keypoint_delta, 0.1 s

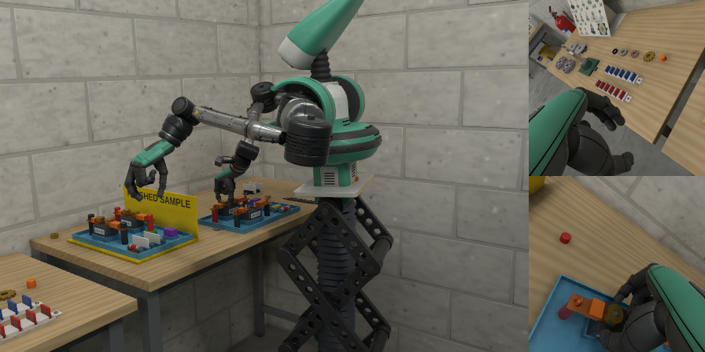R -151 432 1675, -4 100 4, -67 -5 74, 24, tips 15 20 124, 15 74 126, 7 44 74, -10 40 66, -21 39 59. L -290 279 1179, 0 100 0, 92 0 38, 36, tips 15 -21 125, 23 -72 126, 7 -72 126, -10 -40 66, -22 -39 59. Base. Camera 502, -1 20 98, 100 3 0

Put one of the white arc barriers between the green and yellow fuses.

R500495500t500500500i500500500m500500500r500500500l500500500 L500500500496500498504500502t500500500i500500500m500500500r500500499l500500500 B500500500
